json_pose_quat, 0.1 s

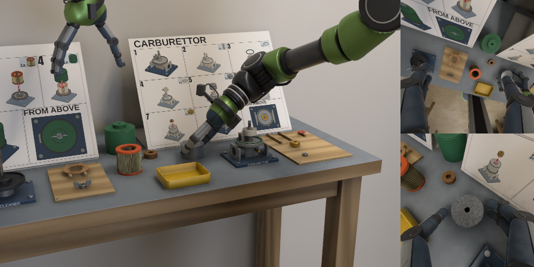R 631 5 34, 55 34 -76, 53 -85 0, 71, tips 0 -45 146, 12 44 147, -12 44 147. L 716 221 239, 4 0 -100, 0 -100 0, 126, tips 0 75 145, 12 -74 147, -12 -74 147. Base. Camera -308 627 423, 79 -54 -31, -57 -82 -1
{"right": {"position": [0.631, 0.005, 0.034], "rotation": [0.094, -0.902, -0.262, -0.330], "gripper": 0.071, "thumb": [0.000, -0.045, 0.146], "index": [0.012, 0.044, 0.147], "middle": [-0.012, 0.044, 0.147]}, "left": {"position": [0.716, 0.221, 0.239], "rotation": [0.000, 1.000, 0.000, 0.020], "gripper": 0.126, "thumb": [0.000, 0.075, 0.145], "index": [0.012, -0.074, 0.147], "middle": [-0.012, -0.074, 0.147]}, "base": [0.000, 0.000, 0.000]}

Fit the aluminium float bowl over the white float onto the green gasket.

{"right": {"position": [0.631, 0.005, 0.027]}}
